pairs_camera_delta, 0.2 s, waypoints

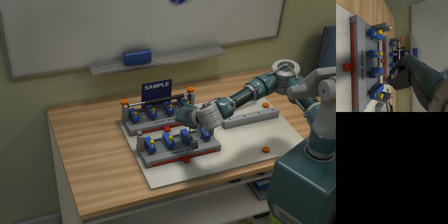R 79 49 1726, 22 29 93, -89 -33 31, 3, tips 16 34 124, 16 59 125, 7 44 68, -10 41 61, -21 40 55. Camera 1197, 4 -80 -60

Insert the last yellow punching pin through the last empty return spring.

position x=+0 y=+1 z=-2 rotation rx=+1.7 ry=+0.3 rz=-0.3 grip=-3 thumb thumb_x=+0 thumb_y=+3 thumb_z=-1 index index_x=+0 index_y=-3 index_z=-1 middle middle_x=+0 middle_y=+0 middle_z=+0 ring ring_x=+0 ring_y=+0 ring_z=+0 little little_x=+0 little_y=+0 little_z=+0
